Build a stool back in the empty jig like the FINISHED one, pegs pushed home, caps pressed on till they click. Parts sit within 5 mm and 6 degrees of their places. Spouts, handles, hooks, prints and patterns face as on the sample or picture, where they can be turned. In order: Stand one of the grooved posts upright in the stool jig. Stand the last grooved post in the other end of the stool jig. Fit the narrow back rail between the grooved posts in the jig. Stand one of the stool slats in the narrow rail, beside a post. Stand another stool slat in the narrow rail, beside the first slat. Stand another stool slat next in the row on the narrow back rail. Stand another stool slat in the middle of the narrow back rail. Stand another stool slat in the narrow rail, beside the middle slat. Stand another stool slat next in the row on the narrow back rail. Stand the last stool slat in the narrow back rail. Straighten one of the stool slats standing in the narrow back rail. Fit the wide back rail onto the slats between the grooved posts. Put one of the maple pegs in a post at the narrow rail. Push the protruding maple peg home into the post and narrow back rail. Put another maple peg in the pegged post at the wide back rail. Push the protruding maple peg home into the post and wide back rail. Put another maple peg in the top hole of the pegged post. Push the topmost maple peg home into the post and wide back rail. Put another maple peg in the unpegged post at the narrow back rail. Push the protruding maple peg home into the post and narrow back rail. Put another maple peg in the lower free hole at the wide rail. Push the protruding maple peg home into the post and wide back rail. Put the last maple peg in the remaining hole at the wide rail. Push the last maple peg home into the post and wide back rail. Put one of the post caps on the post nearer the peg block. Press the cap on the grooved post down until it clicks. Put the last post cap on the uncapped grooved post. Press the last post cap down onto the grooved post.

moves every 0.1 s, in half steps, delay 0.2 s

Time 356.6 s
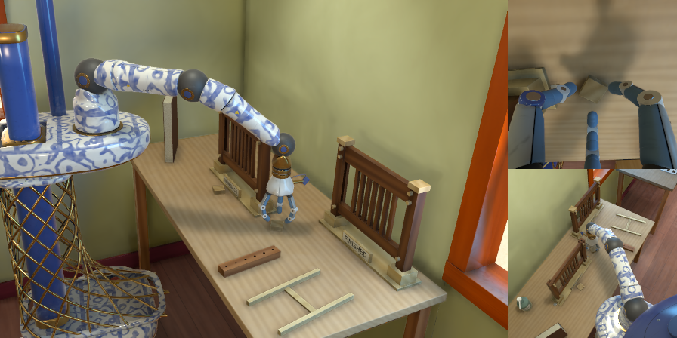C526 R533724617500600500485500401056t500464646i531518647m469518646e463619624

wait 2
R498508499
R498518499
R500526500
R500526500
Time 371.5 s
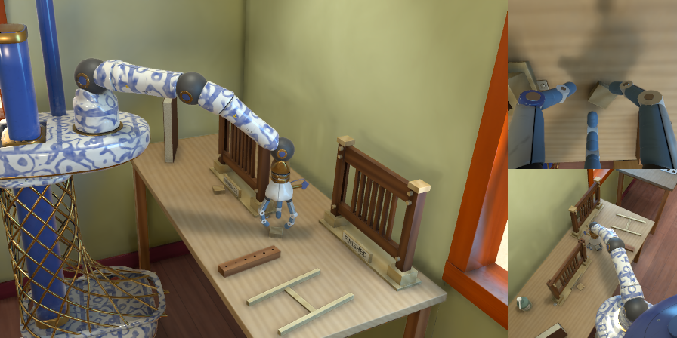C526 R532725612500600500486500401057t500464646i532518647m468518646e463620621

R500486496500518500500
R501482494500526500500e496488494
R501482494500532500500
R499486493500534500500
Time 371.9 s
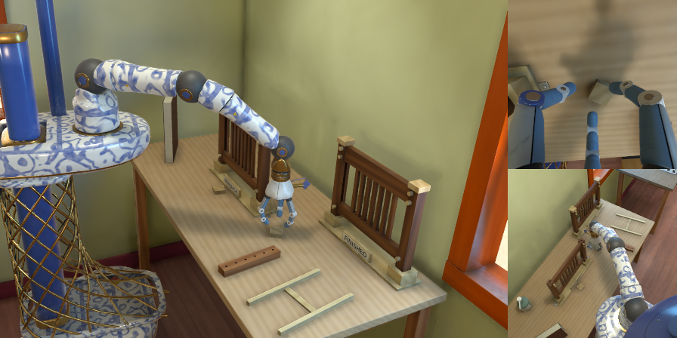C526 R532723611500600500476500403057t500464646i532518647m468518646e463619622

R499492493500534500500
R499496493500532500500
R501498494500532500500
R501500494500534500500
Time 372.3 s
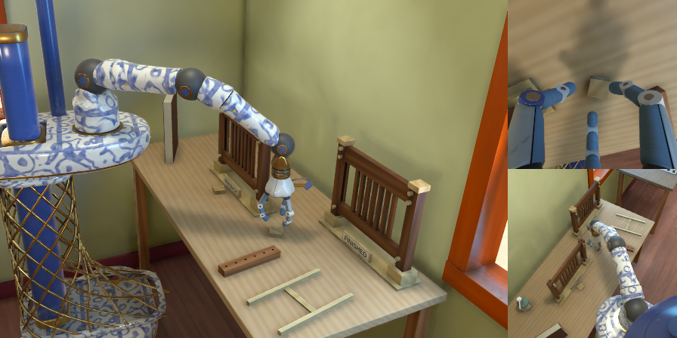C526 R532721610501600500452500412057t500464646i532518647m468518646e462617621

R499504493500534500500
R499508493500532500500
R501512494500528500500
R500512496500524500500
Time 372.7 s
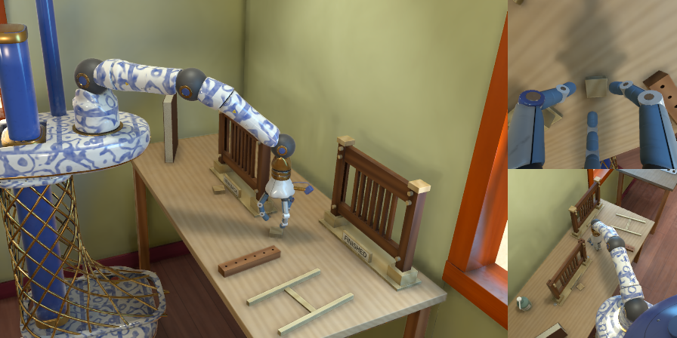C526 R532721608500600500432500427057t500464646i532518647m468518646e463617621

R500510496500516500500
R499506497500510500500
R500504500
hold
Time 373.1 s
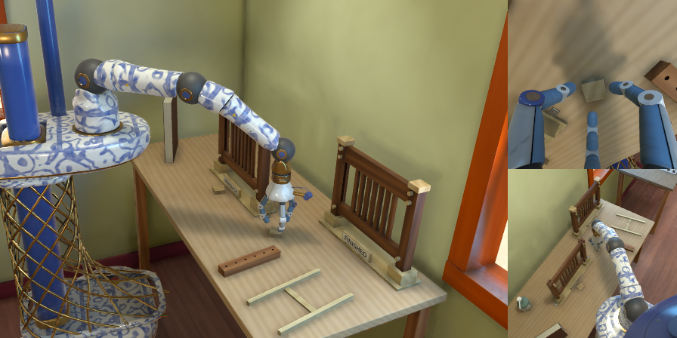C526 R532724607500600500421500439057t500464646i532518647m468518646e463620622

hold
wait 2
R500508500
R497516501
R497524501
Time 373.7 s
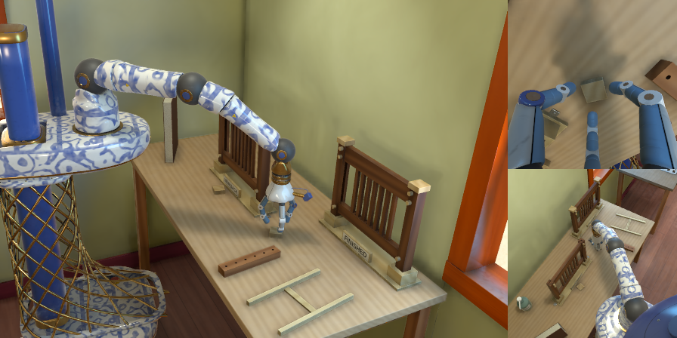C526 R532724607500600500420500440057t500464646i532518647m468518646e463620622

R500528500
R500524500
R500518500
hold
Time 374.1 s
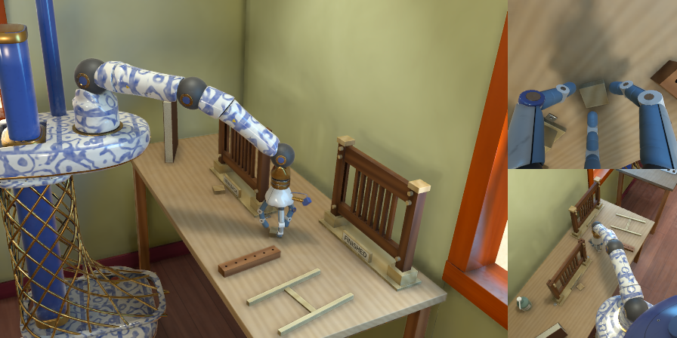C526 R532729607500600500420500440057t500464646i532518647m468518646e463625622

R500502500
hold
Rt500503500i498499500m502499500
Rt500505500i496498500m504497500
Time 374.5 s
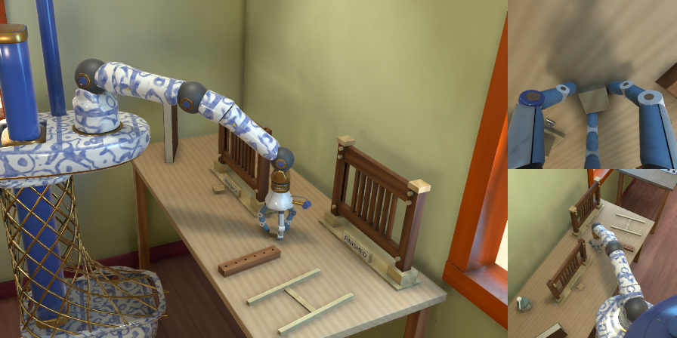C526 R532731607500600500420500440057t500464646i532518647m468518646e463627623

Ri496498500
Rt500505500i496498500m504498500
Rt500505500i496498500m504498500
Rt500502500i496498500m504498500
Rt500502499i497498499m503498499
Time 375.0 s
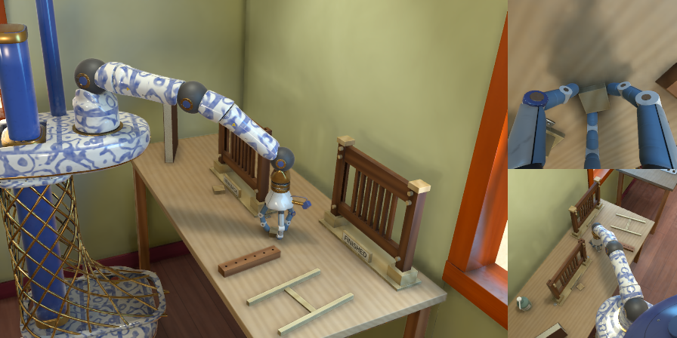C526 R532731607500600500420500440048t500469647i528516647m472516647e463627623

Rt500505498i492495497m508495497
Rt500510496i488493495m512493495
Ri488493495m512493495
hold
Ri489493496
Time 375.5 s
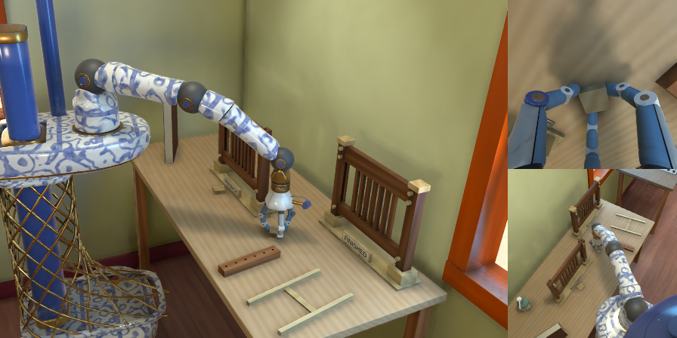C526 R532731607500600500420500440045t500470646i527515646m474515646e463627623

Rm511493496
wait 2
R500486500
R500468500500498500500
R499442502501496498500
R497422505503494495500e490414479
R496406509505492494500
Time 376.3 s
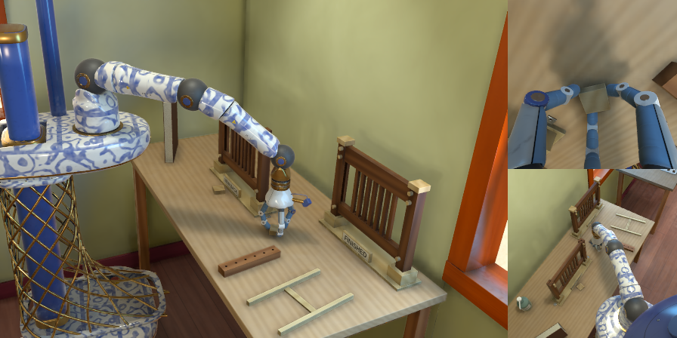C526 R532729607500600500420500439044t500470646i526516646m474515646e463624622

R495396511505490494500
R496392513505490494500
R495392515505490494500
R493394519504486497500
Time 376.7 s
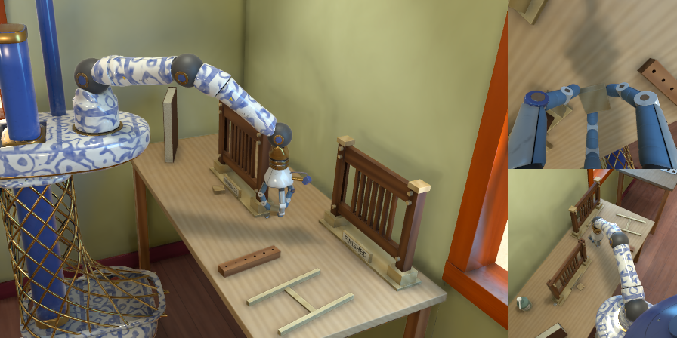C526 R531709609505600503425506434044t500470646i526516646m474515646e460603619

R492396525503484499500
R490398533502484501500e471438510
R489400539499482502500e471442514
R488406543496480503500i490492496e476448522
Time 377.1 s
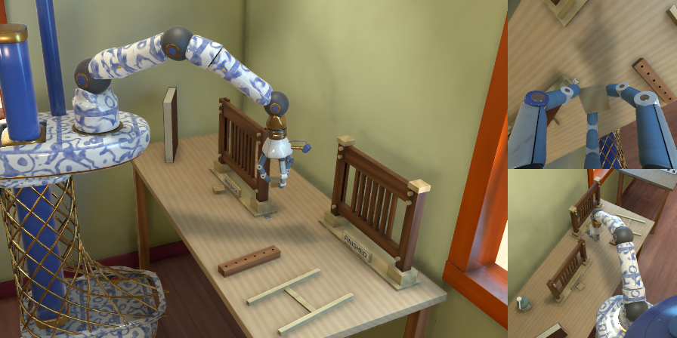C526 R530685613509599506432510427044t500470646i526516646m474515646e453585620

R487414545496482504500
R488428541495484506500
R489440539496484507500
R489444539497484505500
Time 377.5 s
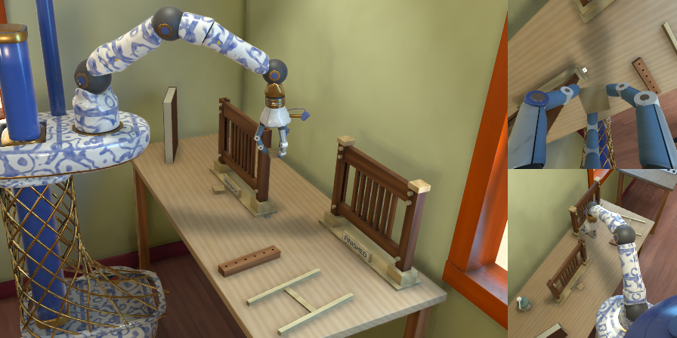C526 R527665623507600504442507419044t500470646i527515646m474515646e447573624

R488446541497484505500
R486452547497482505500
R485462553496480504500
R481486555498480504500
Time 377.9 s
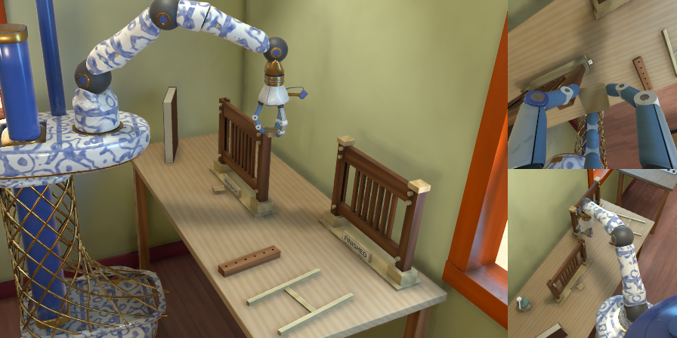C526 R525652631503600502453503412044t500470646i527515646m474515646e445567630

R482510554499482502500m510492496
R489522535500488500500e500500504
R495524515
R498516504
